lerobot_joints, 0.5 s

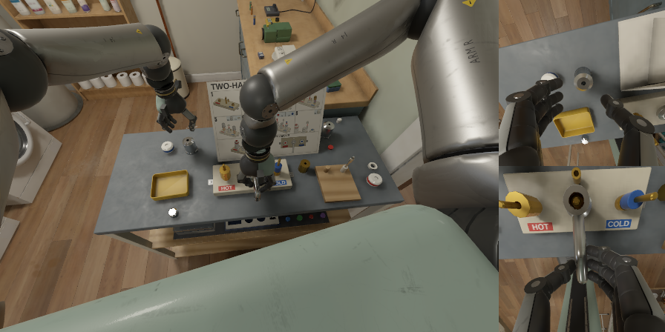R joints 108 28 -117 129 -66 3 -74, 377 -115 137, -3 0 -100, -13 -99 0, 13, tips 0 -16 145, 23 14 147, 0 14 146, -23 14 146. L joints 104 1 -131 56 -61 33 -147, 672 82 142, 1 0 -100, -44 -90 0, 58, tips 0 39 145, 23 -37 146, 0 -37 147, -23 -37 146. Torso joints 760. Base. Head -16 58. Camera 123 -20 672, 51 -15 -85, -27 -96 0
{"right_j1.pos": 108.5, "right_j2.pos": 27.8, "right_j3.pos": -116.9, "right_j4.pos": 129.3, "right_j5.pos": -65.7, "right_j6.pos": 3.4, "right_j7.pos": -74.5, "right_grip.pos": 10, "right_thumb_x.pos": 0.0, "right_thumb_y.pos": -16.4, "right_thumb_z.pos": 144.5, "right_index_x.pos": 23.0, "right_index_y.pos": 14.3, "right_index_z.pos": 146.9, "right_middle_x.pos": 0.0, "right_middle_y.pos": 14.4, "right_middle_z.pos": 146.2, "right_ring_x.pos": -23.0, "right_ring_y.pos": 14.0, "right_ring_z.pos": 146.4, "left_j1.pos": 103.6, "left_j2.pos": 1.2, "left_j3.pos": -131.4, "left_j4.pos": 56.0, "left_j5.pos": -60.7, "left_j6.pos": 32.9, "left_j7.pos": -147.3, "left_grip.pos": 46, "left_thumb_x.pos": 0.0, "left_thumb_y.pos": 38.9, "left_thumb_z.pos": 145.2, "left_index_x.pos": 23.0, "left_index_y.pos": -37.2, "left_index_z.pos": 146.5, "left_middle_x.pos": 0.0, "left_middle_y.pos": -37.0, "left_middle_z.pos": 146.6, "left_ring_x.pos": -23.0, "left_ring_y.pos": -37.2, "left_ring_z.pos": 146.5, "t1.pos": 760.3, "forward.pos": 0.0, "left.pos": 0.0, "turn_left.pos": 0.0, "pan.pos": -16.0, "tilt.pos": 58.0}

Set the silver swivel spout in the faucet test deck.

{"right_j1.pos": 106.0, "right_j2.pos": 27.2, "right_j3.pos": -118.2, "right_j4.pos": 127.9, "right_j5.pos": -64.8, "right_j6.pos": 0.5, "right_j7.pos": -75.5, "right_grip.pos": 0, "right_thumb_x.pos": 0.0, "right_thumb_y.pos": 8.9, "right_thumb_z.pos": 131.8, "right_index_x.pos": 23.0, "right_index_y.pos": -1.7, "right_index_z.pos": 139.9, "right_middle_x.pos": 0.0, "right_middle_y.pos": 1.4, "right_middle_z.pos": 141.2, "right_ring_x.pos": -23.0, "right_ring_y.pos": 0.2, "right_ring_z.pos": 140.7, "left_j1.pos": 103.6, "left_j2.pos": 1.2, "left_j3.pos": -131.4, "left_j4.pos": 55.9, "left_j5.pos": -60.7, "left_j6.pos": 32.9, "left_j7.pos": -147.3, "left_grip.pos": 46, "left_thumb_x.pos": 0.0, "left_thumb_y.pos": 39.3, "left_thumb_z.pos": 145.2, "left_index_x.pos": 23.0, "left_index_y.pos": -37.4, "left_index_z.pos": 146.2, "left_middle_x.pos": 0.0, "left_middle_y.pos": -36.6, "left_middle_z.pos": 146.8, "left_ring_x.pos": -23.0, "left_ring_y.pos": -37.4, "left_ring_z.pos": 146.2, "t1.pos": 760.4, "forward.pos": 0.0, "left.pos": 0.0, "turn_left.pos": 0.0, "pan.pos": -15.8, "tilt.pos": 58.0}
